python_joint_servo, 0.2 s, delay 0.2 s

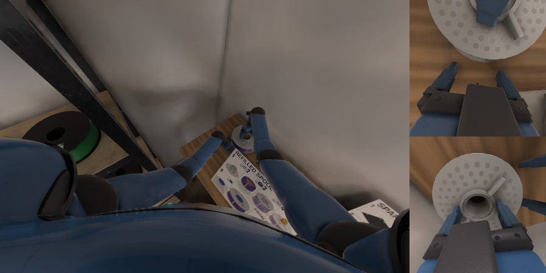R joints -2 40 44 0 -83 154, 651 -195 930, 0 0 -100, -47 88 0, 80. L joints -26 24 56 18 -54 -37, 579 -88 877, 28 -41 -87, -83 -56 0, 92. Torso joints 817. Base. Camera 98 11 1729, 53 9 -85, 16 -99 0
right.servo_j([-0.034, 0.694, 0.764, 0.003, -1.456, 2.688])
right.gripper.move(0.080)
left.servo_j([-0.453, 0.412, 0.978, 0.308, -0.950, -0.643])
left.gripper.move(0.092)
torso.move(0.817)
base.move(0.000, 0.000, 0.000)

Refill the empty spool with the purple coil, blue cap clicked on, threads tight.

right.servo_j([-0.034, 0.692, 0.761, 0.003, -1.451, 2.765])
right.gripper.move(0.064)
left.servo_j([-0.453, 0.415, 0.975, 0.309, -0.949, -0.643])
